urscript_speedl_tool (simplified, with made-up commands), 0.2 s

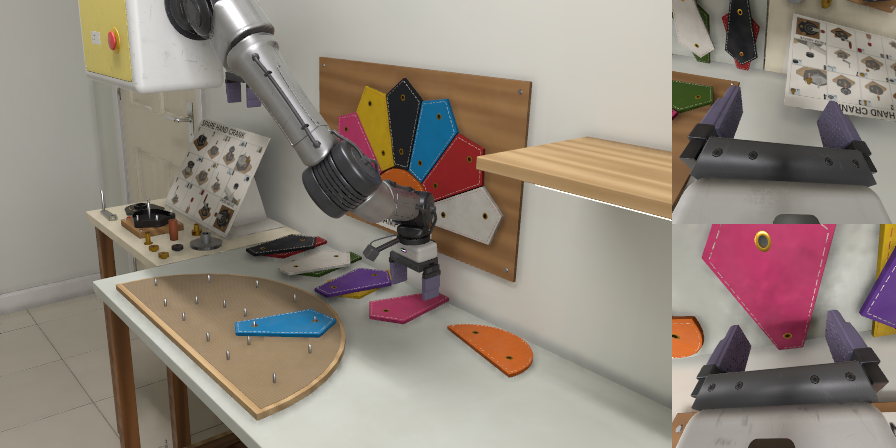R 168 591 1401, 5 100 3, -55 0 84, 94. L -240 262 1856, 0 100 0, -59 0 81, 94. Base. Camera 639, 0 31 95, 100 0 0

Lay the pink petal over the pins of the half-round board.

right: speedl(in_tool([-0.029, -0.002, 0.017, 0.01, -0.03, -0.02]), a=5)
right: rq_move(0)
left: speedl(in_tool([0.000, 0.000, 0.000, 0.00, 0.00, 0.00]), a=5)
left: rq_move(0)
set_base([0.000, 0.000, 0.00])
